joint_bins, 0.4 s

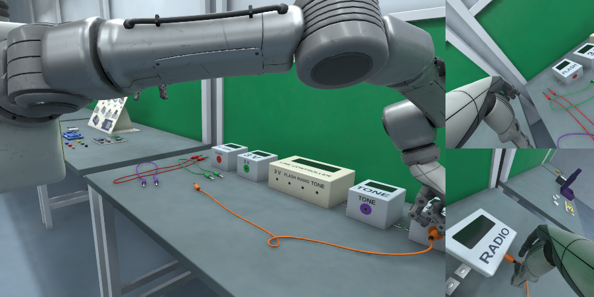R joints 81 71 -105 57 -91 66 -82, 675 -584 61, 6 21 -98, 0 -98 -21, 6, tips 17 36 121, 19 68 122, 7 48 68, -11 46 61. L joints 35 74 -9 128 66 -92 48, 577 389 270, 0 0 -100, -100 0 0, 104, tips 9 10 133, 25 -112 135, 7 -113 135, -11 -113 131. Torso joints 669. Base. Camera -13 -731 376, 63 73 -25, 76 -65 0

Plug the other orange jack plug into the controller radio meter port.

148 146 125 207 99 138 166 20 128 127 129 128 129 129 128 128 133 128 127 133 129 127 127 127 128 128 128 255 128 128 128 128 128 128 128 128 128 128 128 128 128 128 128 128
